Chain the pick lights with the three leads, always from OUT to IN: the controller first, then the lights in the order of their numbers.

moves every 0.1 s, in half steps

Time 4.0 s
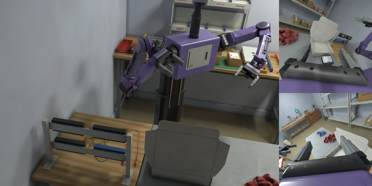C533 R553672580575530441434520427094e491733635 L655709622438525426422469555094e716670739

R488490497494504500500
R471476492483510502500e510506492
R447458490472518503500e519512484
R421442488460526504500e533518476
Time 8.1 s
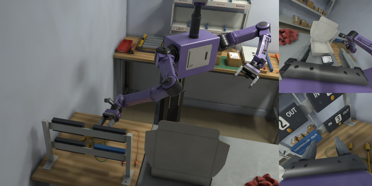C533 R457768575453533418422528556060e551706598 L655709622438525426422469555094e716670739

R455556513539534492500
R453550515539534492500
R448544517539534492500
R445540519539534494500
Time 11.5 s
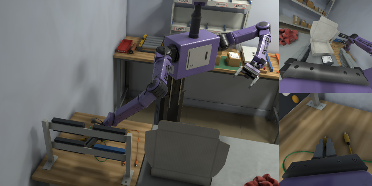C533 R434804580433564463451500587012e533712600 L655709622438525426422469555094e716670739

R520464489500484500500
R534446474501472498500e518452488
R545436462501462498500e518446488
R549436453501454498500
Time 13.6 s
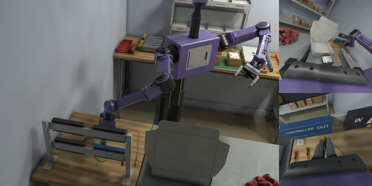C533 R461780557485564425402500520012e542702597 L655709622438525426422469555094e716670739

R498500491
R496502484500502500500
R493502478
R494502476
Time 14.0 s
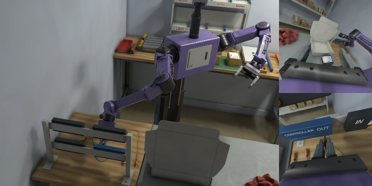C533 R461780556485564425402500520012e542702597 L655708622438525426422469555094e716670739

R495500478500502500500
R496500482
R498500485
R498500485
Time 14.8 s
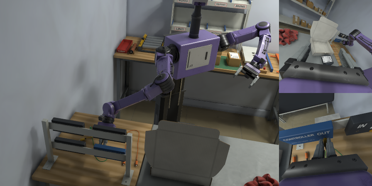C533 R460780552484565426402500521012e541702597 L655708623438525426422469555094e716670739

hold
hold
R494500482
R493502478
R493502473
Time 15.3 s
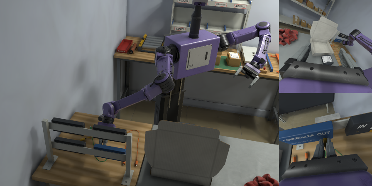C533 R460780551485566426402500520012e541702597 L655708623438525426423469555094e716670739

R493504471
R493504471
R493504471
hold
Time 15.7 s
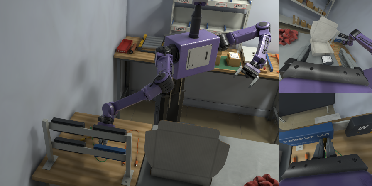C533 R460780550484566426402500521012e540702597 L655708623438525426423469555094e716670739

R495504480
R498502491
R499498502
R501498504
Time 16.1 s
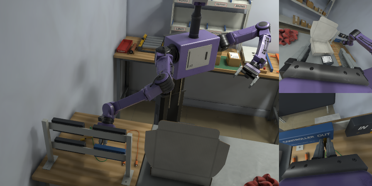C533 R460780550484565426402500521012e541702597 L655708623438525426422469555094e716670739

hold
hold
hold
hold
hold
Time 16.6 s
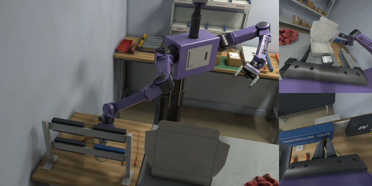C533 R460780550484565425402500521012e541702597 L655708622438525426422469555094e716670739

R501498502500500500522
hold
hold
hold
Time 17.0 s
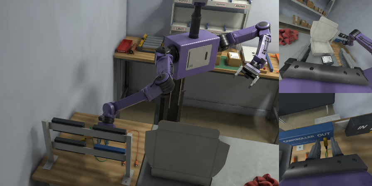C533 R460780551484565425402500521034e541702597 L655708622438525426422469555094e716670739

R500492508
R500476523500502500500
R496456547500510500500
R489442567500522500500e528454497
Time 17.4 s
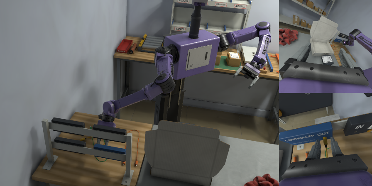C533 R460778552484565426402500521034e542700597 L655709622438525426422469555094e716670739

R479444581500534500500
R472458584501542498500
R466482582501546498500
R461506579501548498500
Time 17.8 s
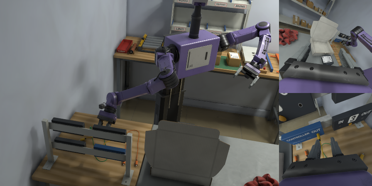C533 R456770566469565430409500541034e546694597 L655708622438525426422469555094e716670739

R455526577500548500500
R451542578500548500500
R446556579500548500500
R439566581502550501500e463528501
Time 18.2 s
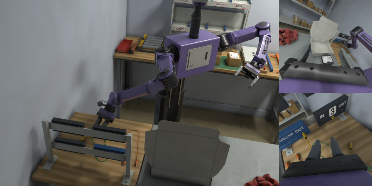C533 R449775577453565440422501562034e545696597 L655709622438525426422469555094e716670739

R433574582502548501500e450530501
R427578582502548499500e443538504
R426576576501546498500e440544507
R427566566500542500500e442542510
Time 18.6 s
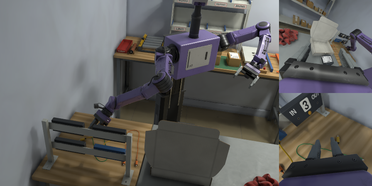C533 R439785588441565453438500578034e537701597 L655709622438525426422469555094e716670739

R437550550500534500500e444526510
R454534533500524500500
R470520519500516500500
hold
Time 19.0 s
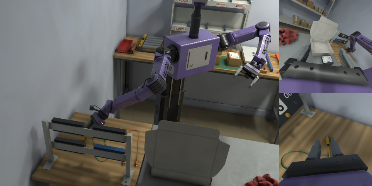C533 R430793596433565464453501588034e530705599 L655708622438525426422469555094e716670739

hold
hold
hold
R489518495500500500492
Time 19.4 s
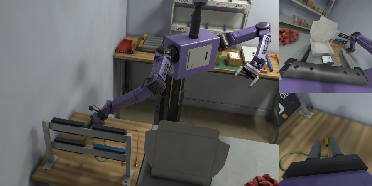C533 R429794597432565466455501589034e529705599 L655709622438525426422469555094e716670739

R480536491502500501500
R476552488
R482556489
R489544493
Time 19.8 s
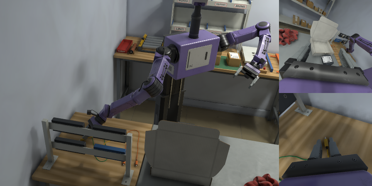C533 R425801595432565466455500589026e526710600 L655708622438525426422469555094e716670739

R495530497
hold
R500506500
hold
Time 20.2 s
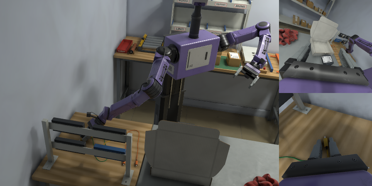C533 R425804595432565466455500589026e525713601 L655708622438525426422469555094e716670739

hold
hold
hold
R500500500500500500474
hold
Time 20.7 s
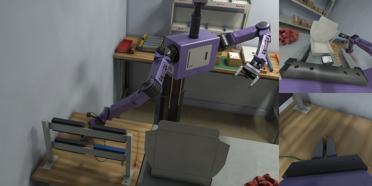C533 R425804594432565466455500589013e525714601 L655709622438525426422469555094e716670739

hold
hold
R503488497500496500500
R509464488500488500500
R519432476500476500500
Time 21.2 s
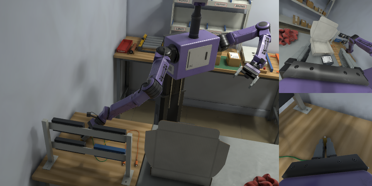C533 R425804594433565466454500589012e525713601 L655709622438525426422469555094e716670739

R529400460500464500500e527442482
R533382451498454499500e531438483
R533374446498450499500e528442487
R526376447498446499500e521452491
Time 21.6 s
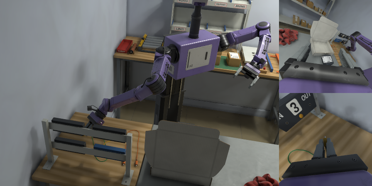C533 R430787588442565452436500577012e530704598 L655709622438525426422469555094e716670739

R520382445500446500500e512462495
R514388446500446500500e499468498
R509394442500446500500
R505398441498446499500
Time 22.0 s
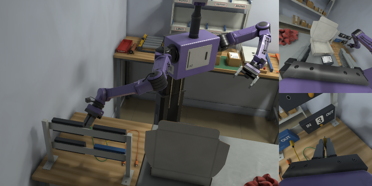C533 R433769579458566438417500556012e531698598 L655709622438525426422469555094e716670739

R502400436498444499500
R501406434498448499500
R501416434498454499500
R503430443500464500500
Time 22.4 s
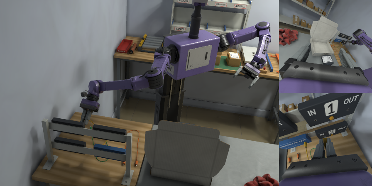C533 R433754569477565428405500531012e526696599 L655708622438525426422469555094e716670739

R505448456500474500500
R505466472500484500500
R504482486
hold
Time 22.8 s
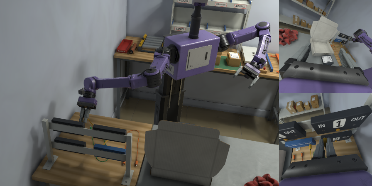C533 R434747563485566426402500520012e524695599 L655709622438525426422469555094e716670739

hold
hold
R501500490500504500500
R499500481500510500500
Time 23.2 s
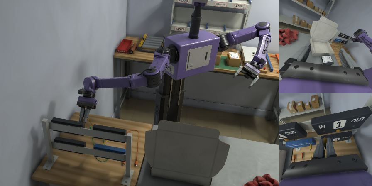C533 R434747563485565426402500520012e524695599 L655708622438525426422469555094e716670739

R499500473
R496500474
R495500478
R496500482
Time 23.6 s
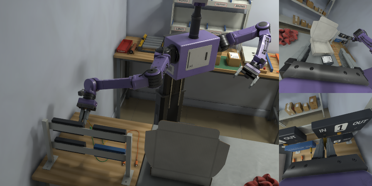C533 R434747559483565426403500523012e526696599 L655709622438525426422469555094e716670739

R496500484
R498500485
R496500484
R496500482
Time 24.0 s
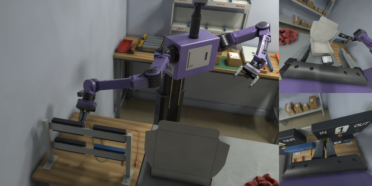C533 R433747557483566427403500523012e525696599 L655708623438525426422469555094e716670739

R495500480498500501500
R493500478
R493502473
R493502471
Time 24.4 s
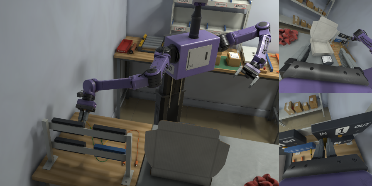C533 R433747557483567427403500523012e524696599 L655708623438525426423469555094e716670739

R493504471
hold
hold
R494502482
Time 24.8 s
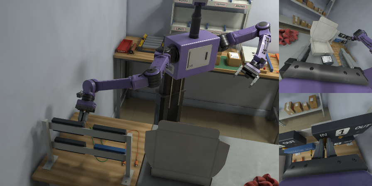C533 R433747556483567427403500523012e524697599 L655708623438525426423469555094e716670739

R496500491
R498498501
R499498504
hold
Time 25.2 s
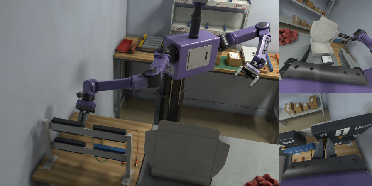C533 R433747556483566427403500523012e525696599 L655708622438525426422469555094e716670739

hold
hold
hold
hold
R501496502500500500522
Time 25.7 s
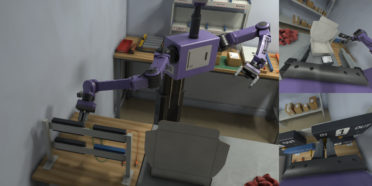C533 R433747556483565426403500523012e525696599 L655709622438525426422469555094e716670739

hold
hold
R500500500
R506494508
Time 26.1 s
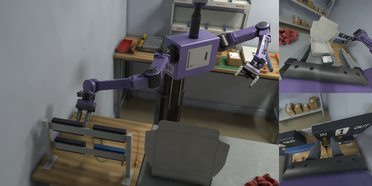C533 R433747556482565426403500523034e525696599 L655708622438525426422469555094e716670739

R514480524
R543472540
R581474546
R614494538500498500500
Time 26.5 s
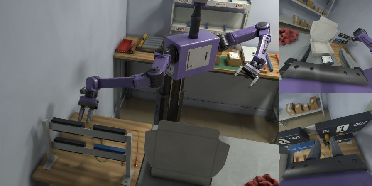C533 R437744561482565426403500523034e530694598 L655708622438525426422469555094e716670739

R635520523
R641544508502496499500
R637564497e618500506
R632578493504494499500
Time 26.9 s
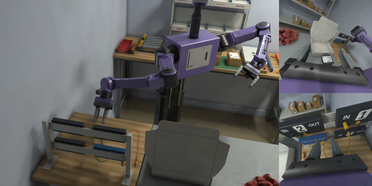C533 R456747563483565426403500523034e549694597 L655709622438525426422469555094e716670739

R627590490
R622596491
R617602489502496499500
R613606488
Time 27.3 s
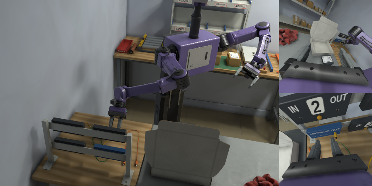C533 R475760562484566427402500521034e564696600 L655708622438525426422469555094e716670739

R607608485502496499500
R606610482
R603610477
R600602474
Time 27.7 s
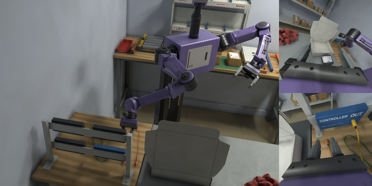C533 R494779559486567427402500519034e575702605 L655708622438525426422469555094e716670739

R590590472e536518522
R573570476e527512517
R553550481e516506510
R532530488e511504507
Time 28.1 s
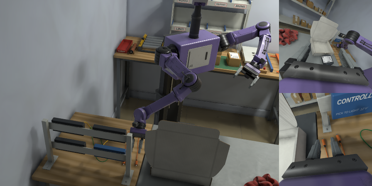C533 R506791555486567427402500519034e580704608 L655709622438525426422469555094e716670739

R517516492e507502504
Re503504503
hold
hold
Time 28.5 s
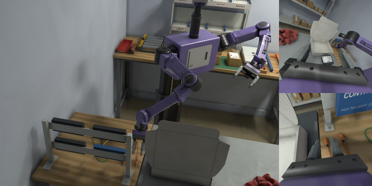C533 R508794554486567427402500519034e581705608 L655708622438525426422469555094e716670739

R500498500
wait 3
R500498500
hold
hold
R498508493502492501492
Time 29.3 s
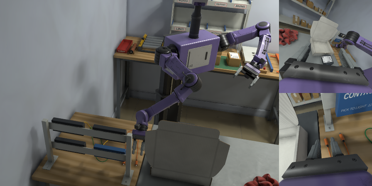C533 R508793554486567427402500519032e581705609 L655709622438525426422469555094e716670739

R497518489502484501500
R496532482502474501500
R496542482502472499500
R498548485502478499500
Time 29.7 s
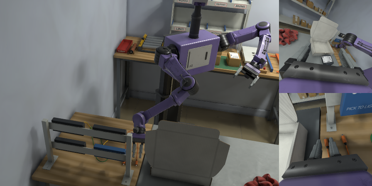C533 R508798552495568427400500506026e577710608 L655709622438525426422469555094e716670739

R499546489
R500536494
R501524496
R501512498
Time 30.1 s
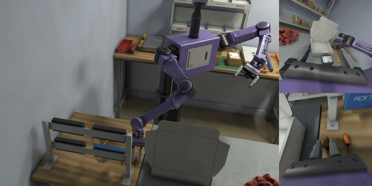C533 R508803550498568427400500503026e574715607 L655708622438525426422469555094e716670739

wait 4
R500500500
hold
R500502500
hold
hold
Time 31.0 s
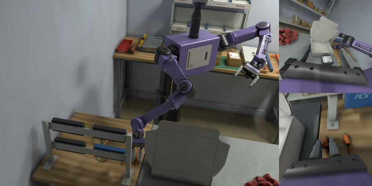C533 R508804550498568427400500503026e574716607 L655709622438525426422469555094e716670739

hold
hold
R500500500498500499473
hold
hold
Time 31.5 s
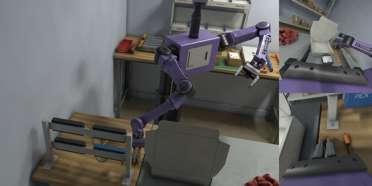C533 R508804550498568427400500503012e574716607 L655708622438525426422469555094e716670739

R500500500500500500500
R492490500
R477474500
R457448507502502501500
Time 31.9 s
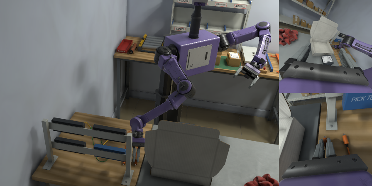C533 R506802550498568427400500503011e573716607 L655709622438525426422469555094e716670739

R437422519502504501500
R423406534502506501500e480460480
R415396542502508501500
R411396549502508501500
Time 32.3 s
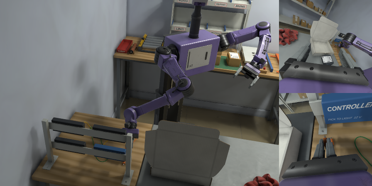C533 R496790554496569427400500505011e571711604 L655709622438525426422469555094e716670739

R410398551
R407402554501506498500
R403406553501506498500
R400408552500506500500
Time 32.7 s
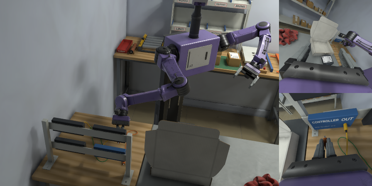C533 R480773563494569428400500509011e564707601 L655709622438525426422469555094e716670739

R398410552500506500500
R394414549500506500500
R390416548500506500500
R385420544500508500500
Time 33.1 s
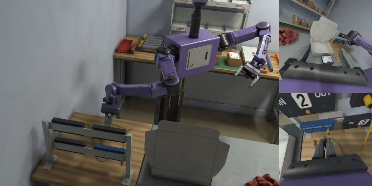C533 R464760570491569429401500512011e552706598 L655709622438525426422469555094e716670739

R382424541498506501500
R377430534498506501500
R371436526498506501500
R366446515498506501500
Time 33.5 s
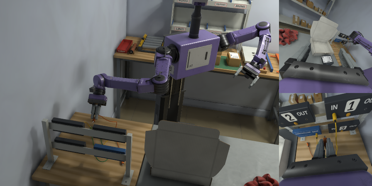C533 R445749575489569428401500515011e535704598 L655708622438525426422469555094e716670739

R362458505498506501500
R359472492498506501500
R359488480498506501500
R367500470
